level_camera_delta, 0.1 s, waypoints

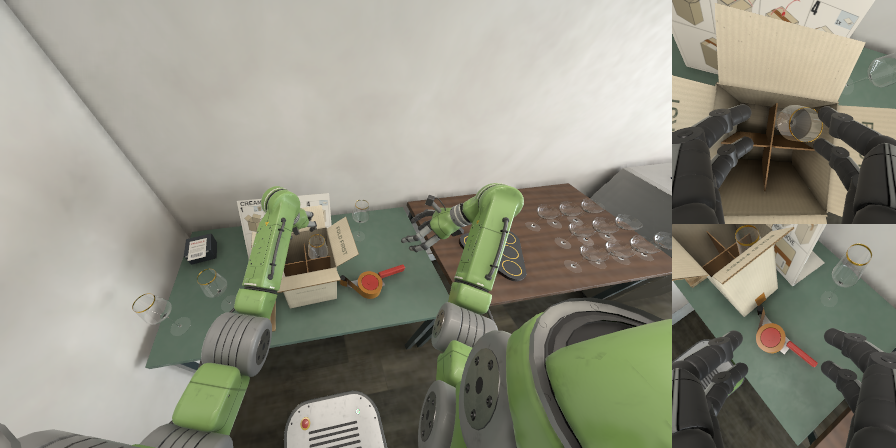R 251 558 461, -50 82 29, 50 0 87, 78, tips 18 -47 147, 18 47 147, -18 47 147, -18 -47 147. L -133 607 524, 2 89 45, 94 -18 31, 64, tips 19 40 147, 18 -40 147, -18 -40 147, -18 40 147. Base. Head -10 48. Camera 948, 0 74 67, 100 0 0

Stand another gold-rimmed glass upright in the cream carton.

R499500499500500500501t500500500i500500500m500500500r500500500 L412485471495476499501t500499500i500500500m500500500r500499500 B499500500
